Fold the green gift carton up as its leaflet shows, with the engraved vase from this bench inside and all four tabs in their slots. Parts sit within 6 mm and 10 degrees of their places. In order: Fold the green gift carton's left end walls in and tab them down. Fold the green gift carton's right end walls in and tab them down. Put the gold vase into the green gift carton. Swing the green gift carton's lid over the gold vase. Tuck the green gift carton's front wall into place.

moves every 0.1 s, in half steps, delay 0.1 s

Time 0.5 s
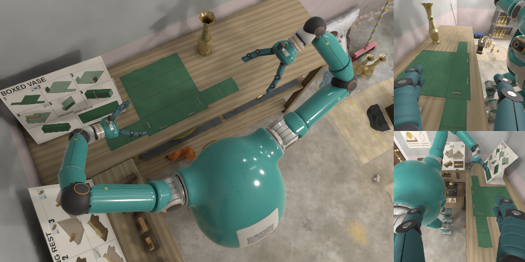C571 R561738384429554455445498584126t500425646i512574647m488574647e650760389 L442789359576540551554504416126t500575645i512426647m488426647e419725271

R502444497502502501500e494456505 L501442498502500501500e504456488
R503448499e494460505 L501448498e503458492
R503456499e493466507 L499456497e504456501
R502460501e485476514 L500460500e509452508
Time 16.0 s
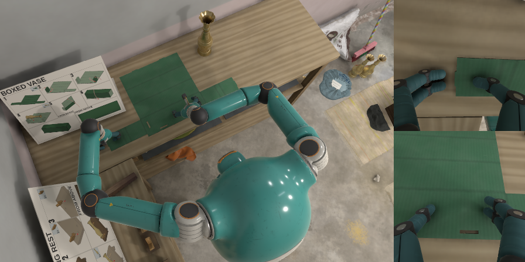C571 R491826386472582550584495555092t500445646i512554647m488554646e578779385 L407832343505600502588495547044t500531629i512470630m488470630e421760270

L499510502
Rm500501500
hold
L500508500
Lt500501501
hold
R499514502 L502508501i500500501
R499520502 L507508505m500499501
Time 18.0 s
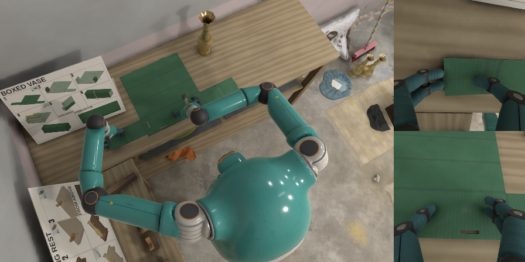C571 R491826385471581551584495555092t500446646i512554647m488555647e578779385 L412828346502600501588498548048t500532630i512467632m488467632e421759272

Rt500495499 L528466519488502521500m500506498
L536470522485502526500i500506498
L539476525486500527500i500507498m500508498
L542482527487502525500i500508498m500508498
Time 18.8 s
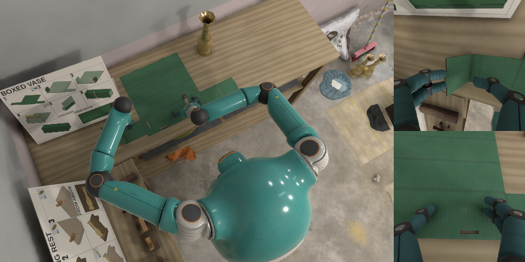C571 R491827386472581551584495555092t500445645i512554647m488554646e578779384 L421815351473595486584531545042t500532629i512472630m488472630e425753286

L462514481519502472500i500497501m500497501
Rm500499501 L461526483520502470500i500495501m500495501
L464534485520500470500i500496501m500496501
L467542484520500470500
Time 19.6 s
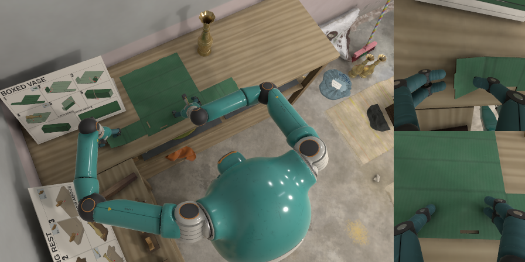C571 R491826386471581551584495555092t500445646i512554647m488555647e578779385 L409823345506599509588490547044t500531630i512470630m488470630e420756267

hold
L505510503502500494500
L513522506506500487500
Rt500495499 L524528512
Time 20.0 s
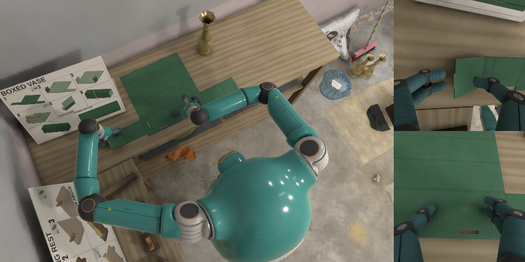C571 R491826386472581551584495555092t500445646i512554647m488554647e578779385 L410823345508599510587488547044t500531630i512470630m488470630e420757266

L532522517499500502500
L531512519491500516500
L520506514486500527500
L510502510484500533500
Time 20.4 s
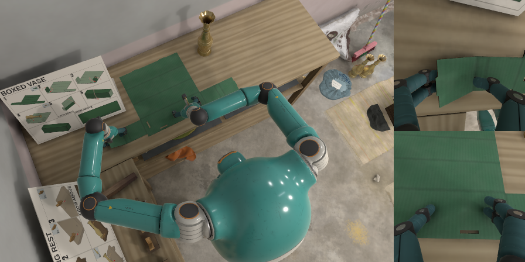C571 R491826386472581551584495554092t500445645i512554647m488554647e578779384 L416828348507599510588490547044t500531630i512470630m488470630e421759269

R500522500498498496500 L505502506484500533500
Rm500499500 L504500505484500533500e507490539
L504498505483500535500
L505494506483502535500
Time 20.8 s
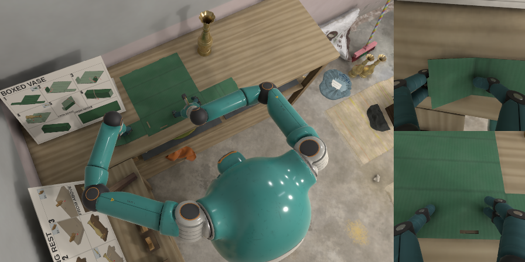C571 R491826386472582551584495555092t500445645i512554647m488554647e578779385 L417828349482598498587517547045t500531630i512469631m488470630e422758276

R500522500 L505492506486502534500
Rt500495500 L507492505486502534500
L508490506485502536500i500501500
L512488508485502536500
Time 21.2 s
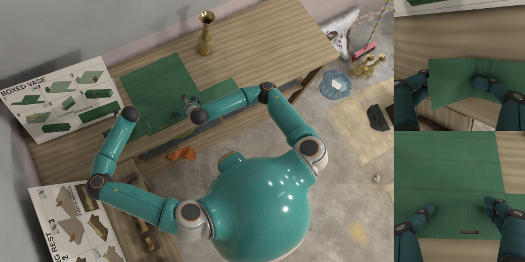C571 R491826386472582550584495555092t500445645i512554647m488554646e578779385 L418826349457590488579544543045t500531630i512469631m488470630e425757285

L518488513486502534500
L525486517492502526500e526488550
L529480518499504509500e516474533
L534472521507504493500
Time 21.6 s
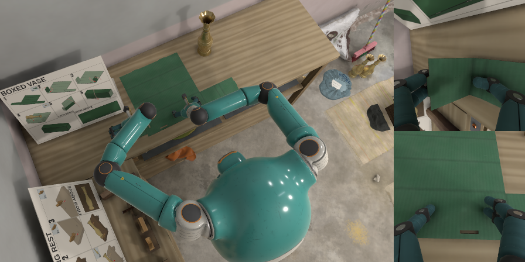C571 R491826386472582550584495555092t500445645i512554647m488554646e578779385 L421823351438577481568564537045t500531629i512469631m488470630e430757296

R500522500 L537470521514502480500
Rm500499501 L537462523518502474500
L542462524520504470500
Rt500495500 L543462525522504472500
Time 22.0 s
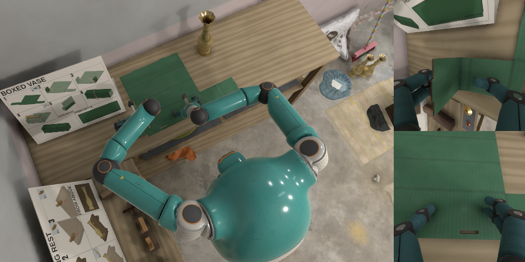C571 R491826386472582550583495555092t500445645i512554647m488554646e578779385 L430815356446583490574553541045t500531630i512469631m488470630e429752296

L545466526522502472500
L550470530525502471500
L553474532525502471500
L556482531524504475500i500500499
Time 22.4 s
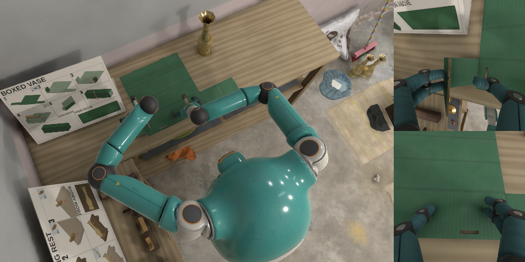C571 R491826386472582550584495555092t500445645i512554647m488554647e578779385 L441807362464593507584529546045t500531630i512470631m488469631e427749291

L558492533523504482500i500499500
L555504533518502491500t500501500m500501500
L549518531514500500500
L536528522509500504500
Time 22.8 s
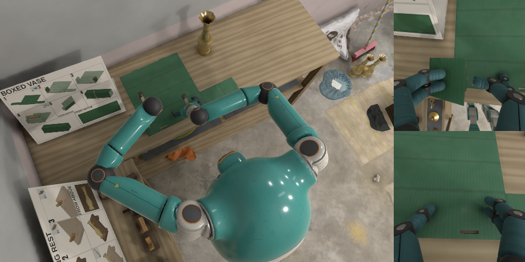C571 R491826386472582550584495555092t500445645i512554647m488554647e578779385 L454804369477594524588509547045t500532630i512469630m488469630e427750292

L521536515504502508500
L507538507502502508500
L501536503498500506500
L490512498503500499500
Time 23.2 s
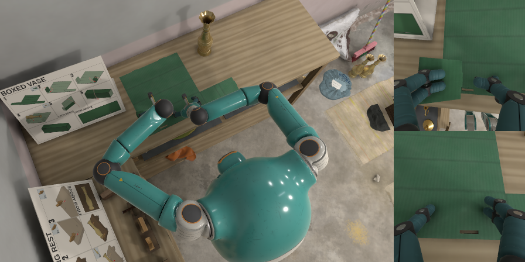C571 R491826386472582550584495555092t500445646i512554647m488554647e578779385 L459811372472592528587512547046t500532629i512469631m488469630e430755296

L476470493513500492500
L463442487520500485500
L455440481521500483500
L444448476523500482500m500499501
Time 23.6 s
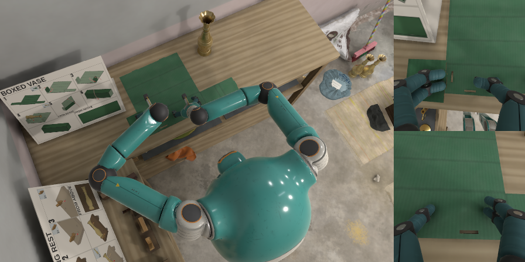C571 R491826386472582550584495555092t500444646i512554647m488554647e578779385 L455806370477591535588504548046t500532629i512469631m488469630e426753288

L431458469525500478500
Rt500496500m500500501 L419472463523500477500i500501500m500501500
L412484461522500476500t500498500i500503499m500503499
L411494460520498478500t500496499i500505499m500505498
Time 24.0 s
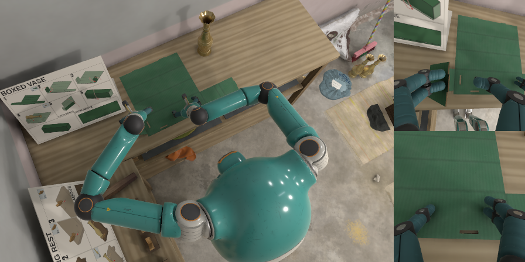C571 R491826386472582550583495555092t500445646i512554647m488554647e578779385 L441796364490586551587483547046t500532629i512469631m488469631e420747264

L412504459518498478500t500499500i500499500m500500499
Rt500495500 L412512459518498478500t500501500m500498500
L412516459518498478500i500498501m500498501
L430512468514498483500
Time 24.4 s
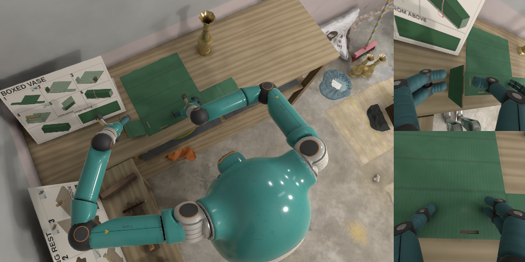C571 R491826386472582550583495555092t500445646i512554647m488554647e578779385 L423796355503578563581462544043t500530629i512470630m488471630e421742244

L465506488
Rm500499500 L490502500
Rt500497500m500500499
Rt500503500i500498500m500497500
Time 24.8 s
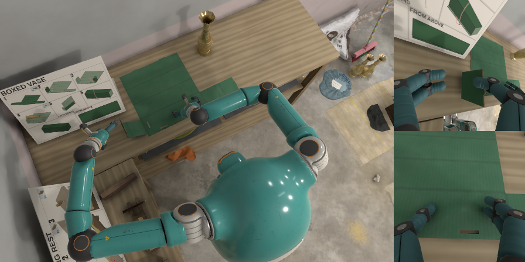C571 R491826386472582550583495555092t500445646i512554647m488554647e578779385 L413797350508573568578453542044t500531629i512470631m488470631e422741238

Rt500506500i500496500m500496501
hold
Rt500503500i500498500m500495501 L501506503
Rt500501501i500501500m500495501
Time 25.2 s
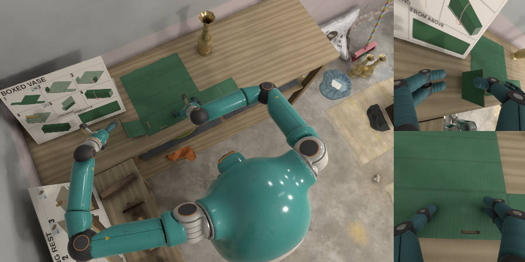C571 R491826385471582550583496555090t500447645i512551647m488556646e578779385 L413797350507573568578453542044t500531629i512470631m488470631e422741238

Rm500496501
Rt500500501
Ri500501500
Ri500501500m500497501 L499504502
Rt500499500 L501518503504498498500e500500500
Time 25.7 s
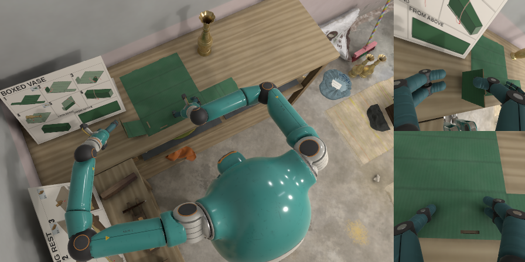C571 R491826385471582550583496555090t500446646i512552647m488556646e578779385 L414797350508573568578453542044t500531629i512470631m488470631e422741239

L501536503507498493500e499508497
Ri500501500 L497560501510500485500e497526501
Rm500498500 L496576499511500481500e495546504
L502566504507500486500
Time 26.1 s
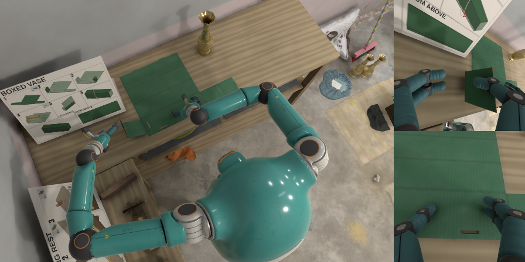C571 R491826386471582550583495555091t500446645i512553647m488555646e578779384 L414807350512568572574445540044t500532629i512470631m488470631e422743239

L516540511
L542512527506500492500
L564500537507500486500
L566492538506498487500
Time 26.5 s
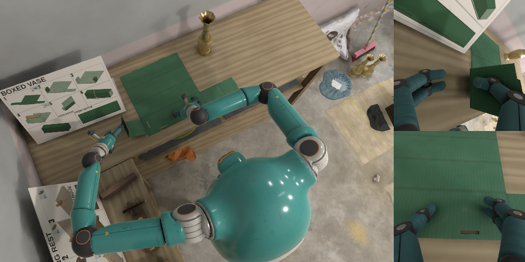C571 R491827386471582550583496555091t500446645i512553647m488555646e578779385 L420813354518564575569437537044t500531629i512470631m488470631e421751240

L558492535
L552492531497500505500
L549494527493502510500
L547494527491502513500t500500501
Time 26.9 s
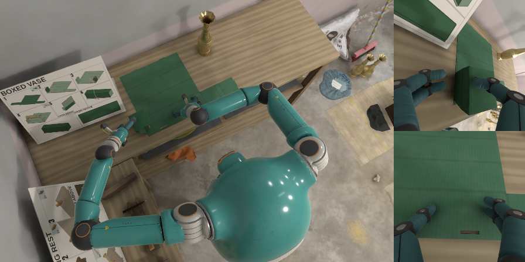C571 R491827386471582550583496555091t500446645i512553647m488555646e578779385 L433810361518563576568437536044t500531629i512470631m488470631e420750246

L545496526489500516500
L542498527489498519500t500500501e498502545
L539504527491498520500e499508548
L538514526493500514500
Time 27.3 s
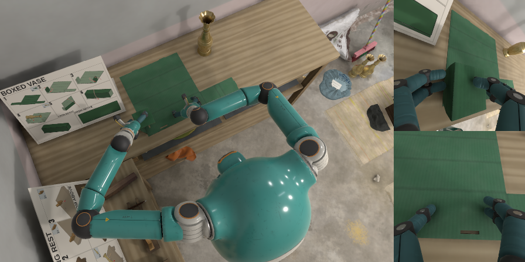C571 R491827386471582550583496555091t500446645i512553647m488555646e578779385 L443810367510570571575448541045t500532629i512470631m488470631e420749254

L536528522
L525538517501500498500
L513546509503500495500t500501501i500501500
L502544504503498495500t500498499i500502499m500502499
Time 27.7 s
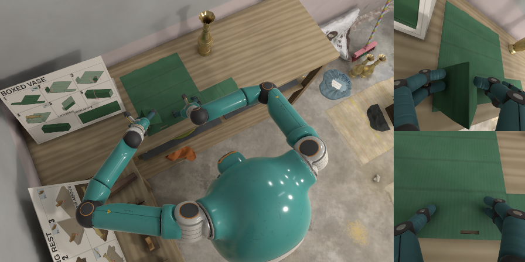C571 R491827386471582550583496555091t500446645i512553647m488555646e578779385 L450816371508572569577452541046t500533630i512470631m488469630e420755262

L496538502503498499500t500496499i500503499m500503500
L493532500503498507500
L490528498502496511500t500496499
L488522499501494513500
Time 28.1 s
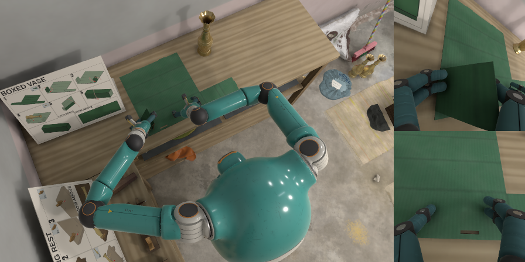C571 R491827386471582550583496555091t500446645i512553647m488555646e578779385 L449822370505570571578453541042t500531630i512473630m488471629e420760262

L485518497501494516500t500499499m500500501
L480520494500496517500t500499500i500499500m500499501
L477520491500496517500t500499500i500497501m500498501
L488514496497498515500
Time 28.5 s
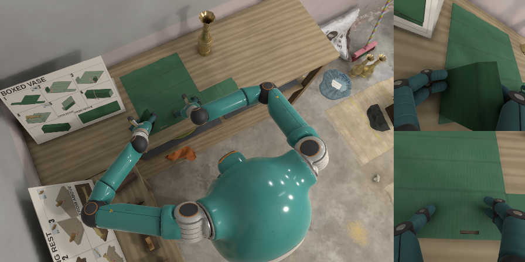C571 R491827386471581550583496555091t500445645i512553647m488555646e578779385 L447824370495570571581462544044t500533629i512472630m488471630e421763262

L506494509495500511500m500499500
L508484513491500520500i500499500
L502480511490500532500e505490542
L501480513491500535500
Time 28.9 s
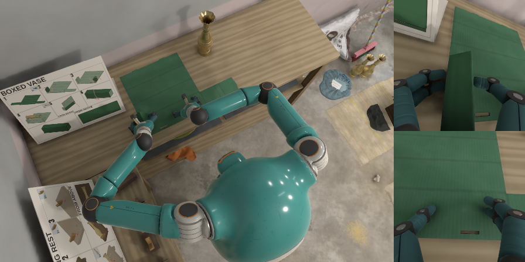C571 R491827386471582550583496555091t500446645i512553647m488555646e578779385 L447823371487572568584472546044t500531629i512470631m488469631e421764266

L501482513489498534500
L508500513489500529500
L515514513493500524500
L510514510495500514500m500501500
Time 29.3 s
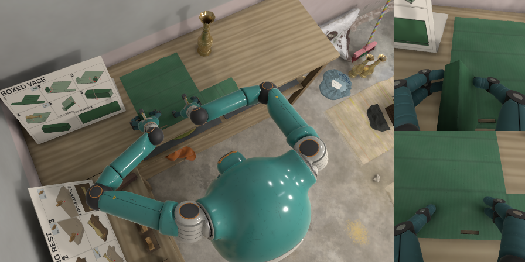C571 R491827386471582550583496555091t500446645i512553647m488555646e578779385 L448821373467571562588499547045t500531629i512470631m488469631e423764276

hold
hold
L494512498
L490522498m500502500
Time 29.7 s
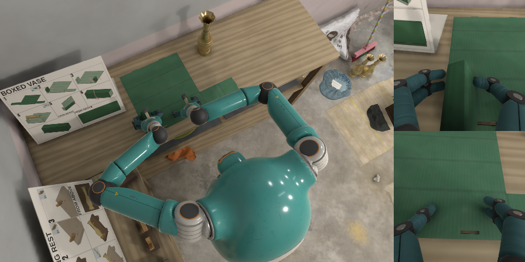C571 R491827386471582550583496555091t500446645i512553647m488555646e578779385 L449822374465571561588503547045t500531629i512470631m488469631e424766280

L488526496
L486522495m500501500
L486520495m500499500
L488520496
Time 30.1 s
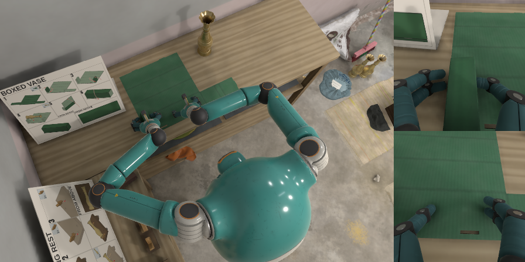C571 R491827386471582550583496555091t500446645i512553647m488555646e578779385 L446826372465571561588503547044t500531629i512470631m488471631e424768278

hold
L491518499
hold
hold
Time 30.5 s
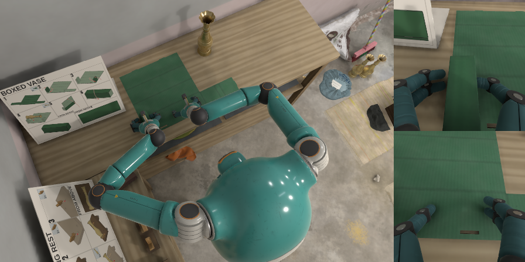C571 R491827386471581550583496555091t500446645i512553647m488555646e578779385 L446826372465571561588503547045t500532629i512470631m488470631e424767277

hold
L487512498499498509500
L481508496497498515500
L479508495495500518500
L479508495492500519500
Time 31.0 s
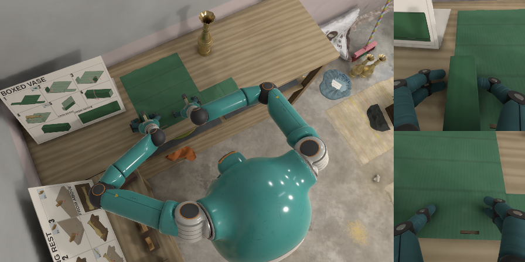C571 R491827386471581550583496555091t500446645i512553647m488555646e578779385 L445826371462571559588508547046t500533630i512470631m488470631e424767278

L481510496493500517500
L483510496494498515500t500497500
L483510496494498515500
L485510497494500515500
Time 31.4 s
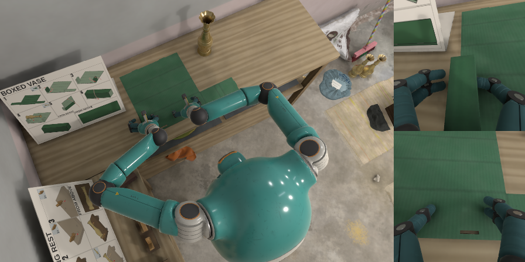C571 R491827386471581550583496555091t500446645i512553647m488555646e578779385 L442825370455570556587520546046t500533630i512470631m488470631e424767280

L488508499
L490512500499498504500
L493516503505498493500t500496499
L498520503509498484500t500495499
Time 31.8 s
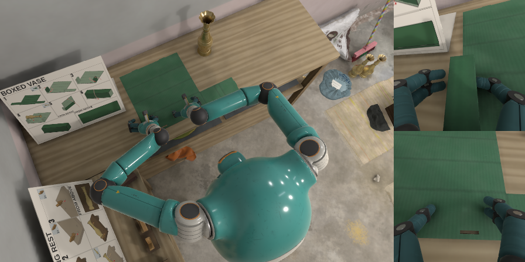C571 R491827386471581550583496555091t500445645i512553647m488555646e578779385 L442826369451568554586525545047t500534630i512470631m488470631e425767281

L498520503506498487500
hold
L493516503
Lt500499500
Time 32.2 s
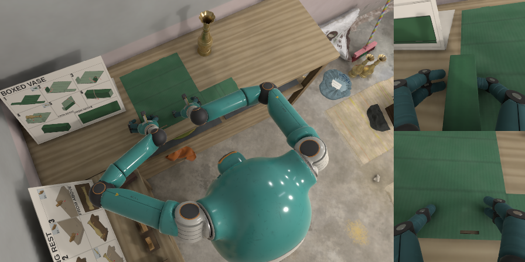C571 R491827386471581550583496555091t500446645i512553647m488555646e578779385 L443826370457571556587516546043t500530629i512470631m488470631e424767279

L493514503504500501500t500499500
L497502505507500493500t500501500
L502488508509498484500e493486485
L508462510506498480500e492470487
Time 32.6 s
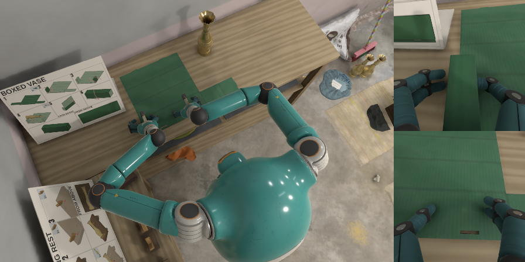C571 R491827386471581550583496555091t500446645i512553647m488555646e578779385 L443826370460571557588511547043t500530629i512470631m488470631e424767278

R502520501 L513440509502500480500t500501500e492458494
R502506501t500499500i500501499m500499501 L510428510496500485500t500501500
R502490501t500498500i500502499m500500501 L510422517490500490500
R502474501t500497500i500503499 L520424538483502493500
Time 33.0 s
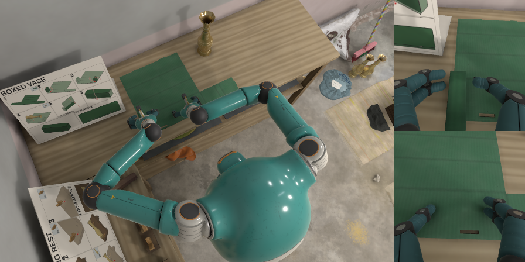C571 R491826386472582550583495555092t500445645i512553647m488555646e578779385 L445812372469576557588500548044t500531629i512470631m488470631e422759277

R503462502t500498500i500503500m500501500 L538442558478506492500
R525468513497502498500 L550458576477508494500
R547474527494502498500t500506500i500494500m500496500 L552476582477508494500t500503502i500497503m500497503
R567486537490504498500t500513498i500487500m500488500 L551500581479508495500t500506508i500488514m500488514
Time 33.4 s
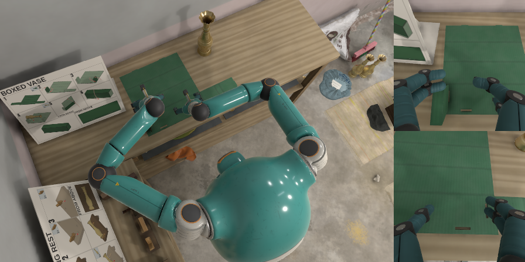C571 R495819388473583549584494555095t500443645i512556646m488556647e579775387 L454800385475585546590503543045t500531629i512469631m488469631e427752292

R578496542487504498500i500487498m500488498 L544524570481508496500t500519516i500485514m500485514
R581500544487504498500i500487492m500488494 L528556541t500520513i500482510m500482510
R583500545487504498500t500504498i500486485m500487487 L510574514497502498500i500488504m500488504
R582500542487504498500t500504496i500489487m500488486 L500554500
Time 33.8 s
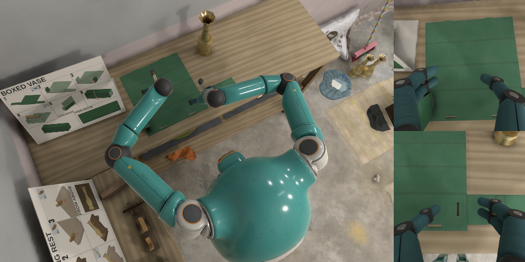C571 R512817397476587543585498553066t500456643i512538641m488540642e596772392 L462807397480591537592505539083t500551645i512450646m488450646e438753309

R581498544487504498500t500507492i500497493m500497493 L498520499
R583500545488504496500t500511488i500499498m500498496 Lt500501499
R586502545488504496500t500511495i500498499m500498500
R581500544487504498500t500497501i500499499m500498498
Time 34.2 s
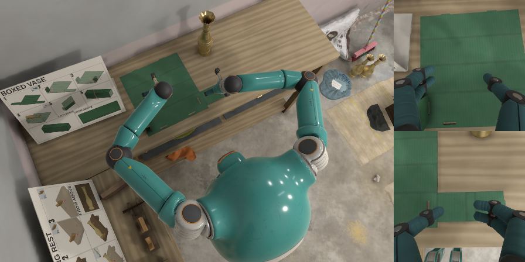C571 R530817407478591535586501550048t500467633i512531631m488532632e615768392 L462812397480591537592504539091t500554645i512446647m488446647e438757309

R582498547487504498500t500498499m500499499
R583500545487504498500t500500495
R578498542488504496500t500504497i500498500m500498500
R548500526t500507499i500493498m500493498
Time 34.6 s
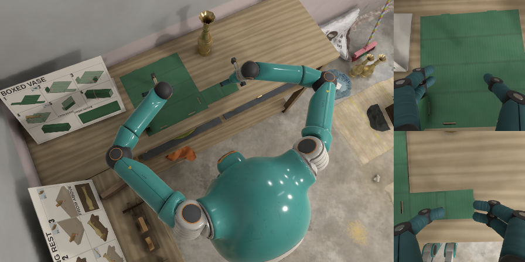C571 R548816417480594527588505548046t500467631i512530630m488530631e632763389 L462812397480591537592504539091t500555645i512446647m488446647e438757309

Rt500499500i500499500m500500499
R500502500500500500500t500499499i500503501m500503501
Ri500504501m500504501
hold
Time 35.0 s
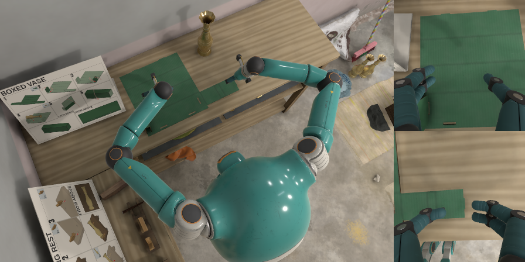C571 R551816419481595525588505547043t500469630i512529630m488529630e636762388 L462812397480591537592504539091t500555645i512446647m488446647e438757309

hold
R500502500 L500500500
L501500498
hold
R500502500
hold
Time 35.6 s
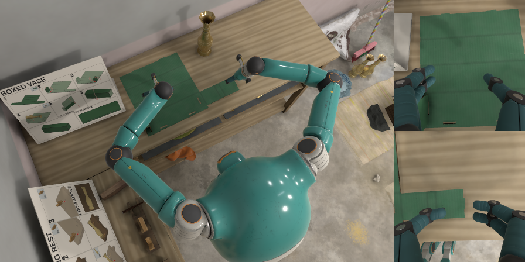C571 R551816419481595525588505547044t500469630i512530631m488530631e636762388 L462812397480591537592504538091t500555645i512446647m488446647e438757309

hold
R498524503487500494500 L500518500
R497546505475498487500 L498534499
R497556505471498485500 L498544499
R497552505473498486500 L498542499
